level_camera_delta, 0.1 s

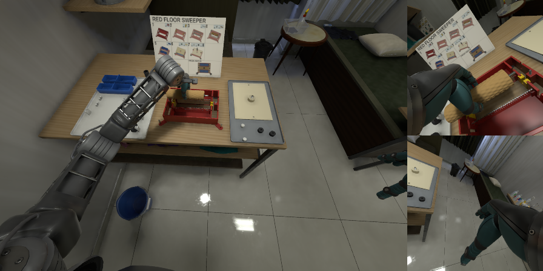R 481 367 79, 0 100 -1, 58 1 81, 96, tips 15 -12 123, 21 106 124, 4 106 125, -13 107 122. L -87 485 502, 0 100 0, -8 0 -100, 39, tips 15 -20 124, 24 -75 126, 6 -74 125, -11 -43 55. Base. Head 19 61. Camera 1444, 0 88 48, 100 0 0

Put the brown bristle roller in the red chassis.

R500500500500500500500 L526524502500500500485t503470491i498514497m500513496r500500500 B500500500
